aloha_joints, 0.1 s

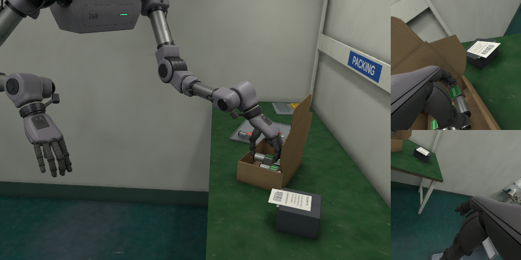R joints -33 37 130 14 -58 27, 335 -364 977, 0 0 -100, 100 0 0, 96, tips 15 -12 123, 26 105 124, 5 106 125, -16 106 122, -40 102 103. L joints 27 -8 60 -20 -52 22, 638 217 907, 0 -1 -100, -97 -22 0, 64, tips 15 -8 125, 24 -86 125, 5 -86 125, -12 -43 56, -28 -41 51. Torso joints 599. Base. Camera 1191 -690 1434, -64 66 -39, 71 70 2
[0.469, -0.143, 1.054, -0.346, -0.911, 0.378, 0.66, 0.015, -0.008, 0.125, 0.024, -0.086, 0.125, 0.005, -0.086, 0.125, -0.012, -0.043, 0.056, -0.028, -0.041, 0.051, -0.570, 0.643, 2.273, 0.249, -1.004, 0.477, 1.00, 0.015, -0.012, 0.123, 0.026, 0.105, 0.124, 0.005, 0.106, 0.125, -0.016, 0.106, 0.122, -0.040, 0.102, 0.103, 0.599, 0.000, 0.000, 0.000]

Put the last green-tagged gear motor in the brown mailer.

[0.489, -0.130, 0.890, -0.374, -0.776, 0.439, 0.51, 0.019, -0.048, 0.116, 0.022, -0.066, 0.123, 0.005, -0.068, 0.121, -0.012, -0.043, 0.056, -0.028, -0.041, 0.051, -0.569, 0.641, 2.273, 0.250, -1.006, 0.475, 1.00, 0.015, -0.012, 0.123, 0.026, 0.105, 0.124, 0.005, 0.106, 0.125, -0.016, 0.106, 0.122, -0.040, 0.102, 0.103, 0.599, 0.000, 0.000, 0.000]
